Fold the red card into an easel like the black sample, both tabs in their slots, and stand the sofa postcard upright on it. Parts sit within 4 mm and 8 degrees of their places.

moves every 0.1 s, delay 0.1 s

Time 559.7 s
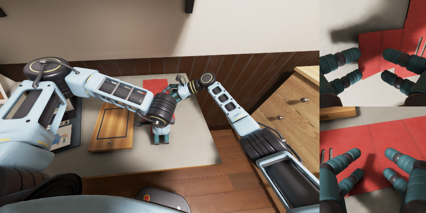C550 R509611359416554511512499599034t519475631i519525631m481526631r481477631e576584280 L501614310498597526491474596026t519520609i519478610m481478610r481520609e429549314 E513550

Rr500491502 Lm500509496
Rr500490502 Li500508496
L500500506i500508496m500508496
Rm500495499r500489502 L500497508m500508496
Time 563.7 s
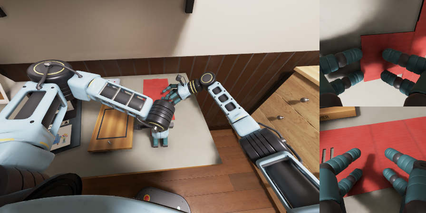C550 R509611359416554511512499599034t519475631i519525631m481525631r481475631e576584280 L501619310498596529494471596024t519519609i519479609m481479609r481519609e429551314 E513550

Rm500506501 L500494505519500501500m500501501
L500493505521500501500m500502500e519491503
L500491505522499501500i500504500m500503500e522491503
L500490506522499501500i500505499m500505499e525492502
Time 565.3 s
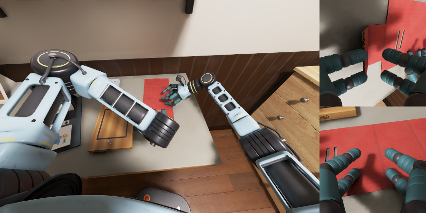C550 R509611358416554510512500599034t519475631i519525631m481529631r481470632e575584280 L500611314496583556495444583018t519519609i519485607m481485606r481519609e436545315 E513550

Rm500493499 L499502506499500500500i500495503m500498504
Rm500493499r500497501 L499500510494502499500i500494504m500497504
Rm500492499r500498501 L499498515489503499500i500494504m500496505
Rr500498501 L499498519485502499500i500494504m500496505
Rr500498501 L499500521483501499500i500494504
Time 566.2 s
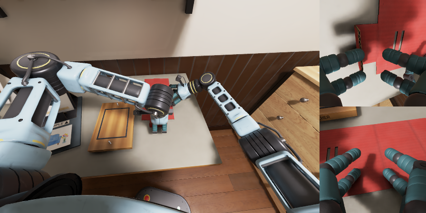C550 R509611358416554510512500599034t519475631i519525631m481525631r481471632e575584280 L500609322499595532496468595021t519519609i519482607m481483608r481519609e425546313 E513550

L497514508494500500500m500494505
R499508500m500496500r500502501 L497515499495500500500t500499500i500497503m500498503r500499500
Rr500503500 L496516490493500500500t500496498i500503500m500503499r500494497
R499507500m500497500r500504500 L496515485492500500500t500492495i500507497m500507496r500488492
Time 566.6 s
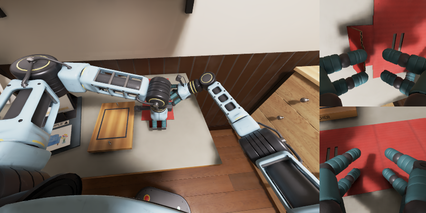C550 R508611358416554509512501599034t519475631i519525631m481524631r481471632e575584279 L500612323499597524496476597013t519518608i519489603m481489604r481518608e424547312 E513550

Rm500498500r500505500 L496512488t500489493i500508496m500509496r500484489
Rr500506500 L496509492t500492496i500504501m500505501r500489494
Rr500506499 L498503498t500503503i500491508m500490509r500506506
Rm500499499r500507499 Lt500505504i500489509m500488510r500508508
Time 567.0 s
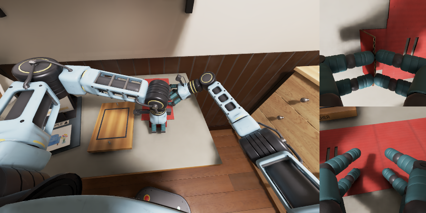C550 R509611358416554510512500599034t519475631i519525631m481524631r481471632e575584279 L499614319499598519496481598002t519511606i519493603m481493603r481509603e424549312 E513550

Rr500508499 Lt500506505i500487509m500486510r500509509
Rr500508499 Lt500502502i500491506m500490506r500504504
Rm500499500r500509499 Lr500500501
Lt500498499i500497501m500499501r500497499
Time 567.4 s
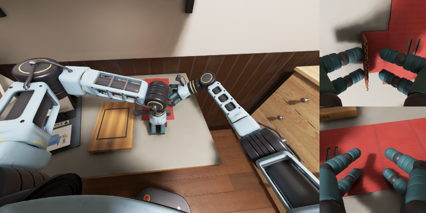C550 R509611358416554509511501599034t519475631i519525631m481525631r481472632e576584279 L499615319499598519496481598020t519516610i519480612m481479613r481517611e424549312 E513550

Rr500510498 L500502499498500500500t500494499i500503497m500508497r500493498
Rm500499500 L500504495495500500500m500504497
Rr500511498 L500505492494500500500t500495500m500503497r500494499
R500507500 L500505490t500495500m500501498r500495500
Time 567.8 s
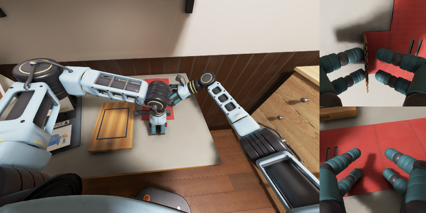C550 R509611358416554510512500599034t519475631i519525631m481524630r481475631e576584279 L499616318499599516496484599012t519510609i519482610m481482611r481510609e424550312 E513550

Rm500500501 L500504491t500495500r500495500
L500503493t500500499i500501499m500502499r500500499
Rm500501501r500505500 L500501496499500500500t500499498i500506497m500506497r500497497
L500499499498500500500t500497497i500509495m500510495r500494495
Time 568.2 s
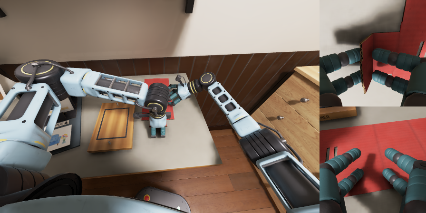C550 R509611358416554510512500599034t519475631i519525631m481524631r481477631e576584279 L499617315499599514496486599007t519507608i519484609m481485609r481507608e424550312 E513550

L500496501496500500500t500494496i500511494m500511493r500491494
Rm500501501r500504500 L500493504494500500500m500508495
L500489506491500499500t500497498i500505497
Rm500502501r500503500 L500485509488500499500
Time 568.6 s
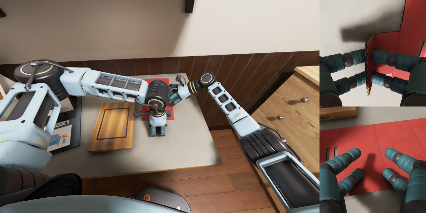C550 R509611358416554510512500599034t519475631i519525631m481524631r481477631e576584279 L499615316499600508496492600000t519504606i519489606m481489607r481504606e423550312 E513550

L500483513486500499500
Rr500502500 L500483517485500499500
Rm500503501 L499484520485500499500
L499487523486500499500
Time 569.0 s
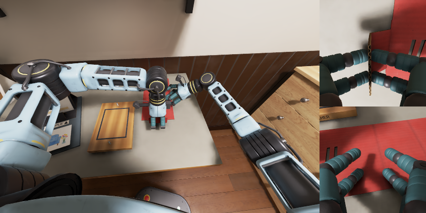C550 R509611358416554510512500599034t519475631i519525631m481524631r481477631e576584279 L499610319500600494496506600000t519504607i519489606m481490607r481504607e423550312 E513550

Rr500501500 L499492525488500500500
Rm500503501 L499497527489500500500i500504498m500505497
Rr500501500 L499499522495500500500t500499499i500502499m500502499r500497498
Rr500499500 L500498514503500500500t500500499i500499500m500499500r500500499
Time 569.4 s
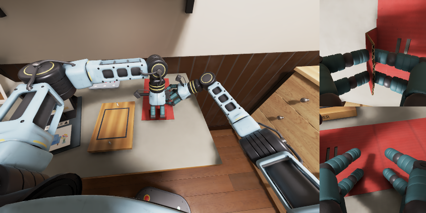C550 R509611358416554510512500599034t519475631i519525631m481525631r481477631e576584279 L498608328501598479496521598000t519505607i519489606m481489607r481504608e426551313 E513550

Rm500503501 L500494503511500500500t500502499i500498500m500498500r500502499
L501491493516500501500t500502499e493485497
Rm500504501 L500488487518500501500i500499500m500499500r500501499
Rr500499501 L501485483519500501500t500501500i500499500r500501500
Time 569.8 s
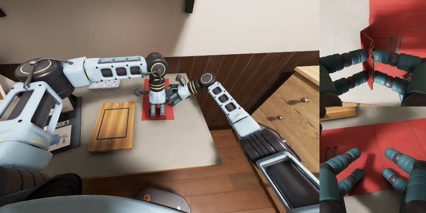C550 R509611358416554510512500599034t519475631i519525631m481524631r481476631e576584279 L499605328500600493496507600004t519507607i519487607m481487607r481507608e424547312 E513550

Rm500505501 L501478482519500501500t500515501i500487503m500487502r500518500
Rr500498501 L501469480518500501500t500516503i500485506m500485504r500519502
L500471484514500500500t500515503i500489504m500488504r500515502
L500480490509500500500i500496501m500496501
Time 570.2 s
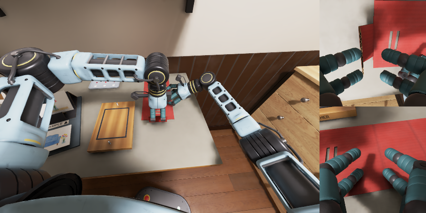C550 R509611358416554510512500599034t519475631i519525631m481524631r481476631e576584279 L499598323500599512496488599028t519521609i519476611m481476610r481521609e423543311 E513550

Rm500505501r500497501 Lr500503501
Rm500505501 L500498499
Rr500496501
Rm500506501
Rr500496501 L500503496
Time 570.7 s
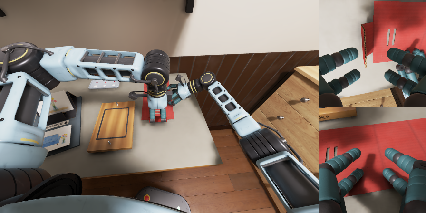C550 R509611358416554510512500599034t519475631i519525631m481524631r481476631e576584279 L499594321500598518496482598035t519526610i519474611m481474611r481525610e423540310 E513550

Rr500495501 L501511481499500500500
L502521467
Rm500507501 L502531462504500500500
Rr500494502 L502536470510500501500
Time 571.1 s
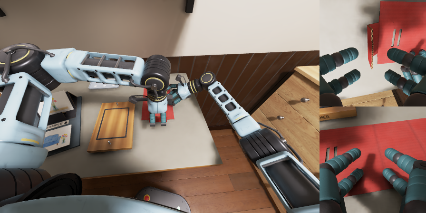C550 R509611358416554510512500599034t519475631i519525631m481524631r481476631e576584279 L499598315499598518496482598035t519526610i519474611m481474611r481525610e424541311 E513550

L500533490514500501500
L500526508514500501500
Rm500507501r500493502 L499515519512500500500
L499507522511500500500
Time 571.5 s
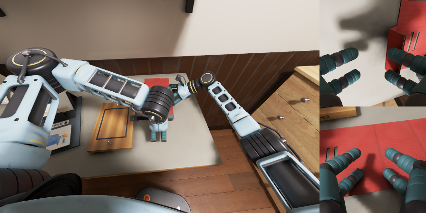C550 R509611358416554510512500599034t519475631i519525631m481525631r481476631e576584279 L499608312498595531496469595035t519526610i519474611m481474611r481525610e427544312 E513550

Rr500492502 L499502521510500500500
L499500520509500500500e499497500
Rm500507502 L499501519506500500500e500495499
Rr500491502 L499502519504500500500t500501500e499497499
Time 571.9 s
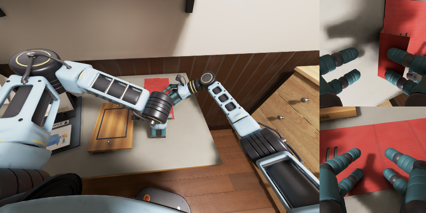C550 R509611358416554510512500599034t519475631i519525631m481526631r481476631e576584279 L499610319498591541496458591035t519525610i519474611m481474611r481525610e427543312 E513550

L499505519
L499507520500500500500t500500499m500501500r500499500
Rr500490502 L499509524495500500500t500497499i500504498m500504498r500496498
Rm500507501 L499509528492500499500t500495498i500507497m500507497r500493497
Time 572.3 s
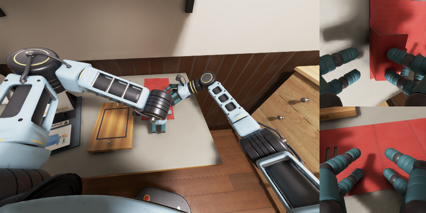C550 R509611358416554510512500599034t519475631i519525631m481525631r481476631e576584279 L499611325498590543496457590035t519525609i519474611m481475610r481525609e426544312 E513550

L499506524495500499500t500501500i500500499m500500499r500501500
L499503518501500500500r500504502
Rr500489501 L499502510504500500500r500506503
Lt500501501
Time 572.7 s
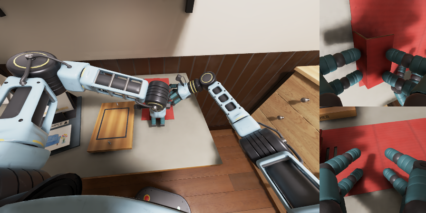C550 R509611358416554510512500599034t519475631i519525631m481525631r481476631e576584279 L498613332498592539496461592033t519525609i519476609m481476609r481523609e425545312 E513550

Lm500499501r500503502
Lm500499501
R500500500500500500500r500489502 L500500500i500499501r500501500
Lr500500499
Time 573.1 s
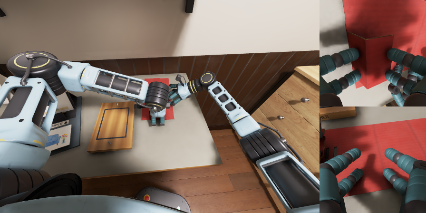C550 R509611358416554510512500599034t519475631i519525631m481525631r481475631e576584279 L498613333498591541496459591034t519525610i519475609m481475609r481526610e425545312 E513550

Rm500507501r500489502
Lr500499500
Rm500502500r500494501
Rm500497500r500496501
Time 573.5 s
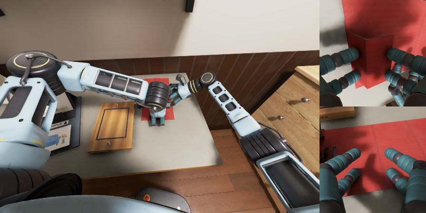C550 R509610358416554510512500599034t519475631i519525631m481532632r481469632e576584278 L498612332498591541496459591035t519526610i519475610m481475610r481525610e425545311 E513550

R500502498m500495499r500498500 Lt500499499r500500499
R500505498m500494499r500499500 L500501500501500500500
R500507498r500500499 L500501500500500500500
R500508498r500501500 L500502501498500500500t500499500r500499500
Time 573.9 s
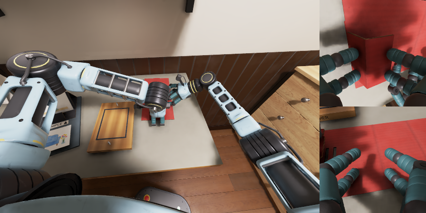C550 R509611358416554510512500599034t519475631i519525631m481527631r481470632e576584279 L498612333498591542496458591034t519525609i519475610m481475610r481525609e425545311 E513550

R500508499r500502500 L500504501494500500500t500498499i500503499m500503499r500497499
Rr500502500 L500506500490500499500t500497499i500505498m500505498r500495498
Rm500498500r500503500 L500507499487500499500
Rr500504500 L500507498487500499500t500497499i500504498m500504498r500496498
